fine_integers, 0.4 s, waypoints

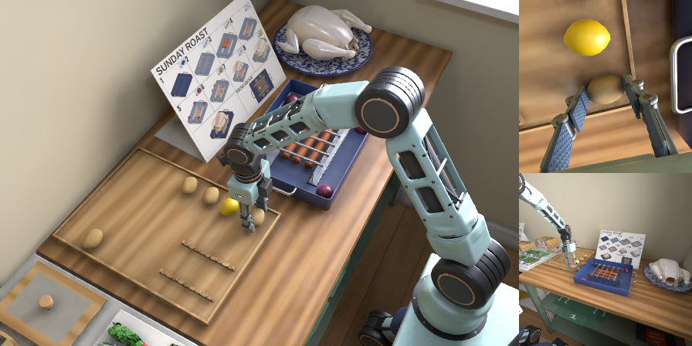R 513 -51 39, -5 -8 -100, 3 -100 8, 54. Base. Camera 130 609 1148, 31 -55 -78, -87 -49 0
51350,-5095,3872,30606,443,-746,5393,0,0,0

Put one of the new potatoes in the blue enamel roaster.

50874,-6259,7963,30604,444,-734,4921,-1,-10,0
